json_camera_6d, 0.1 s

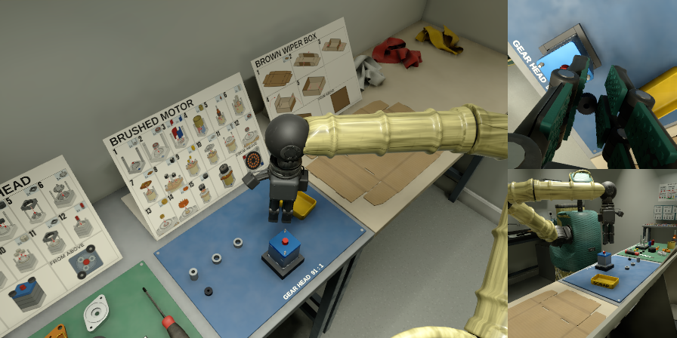R 60 96 889, -1 67 74, 7 -74 67, 19. Camera 890, 1 -67 -74
{"arm": {"position": [0.060, 0.096, 0.889], "rotation": [-0.997, -0.061, 0.036, 0.070, -0.743, 0.666], "gripper": 0.019}}

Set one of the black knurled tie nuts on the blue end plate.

{"arm": {"position": [0.059, 0.099, 0.891], "rotation": [-0.997, -0.062, 0.036, 0.070, -0.742, 0.667], "gripper": 0.013}}
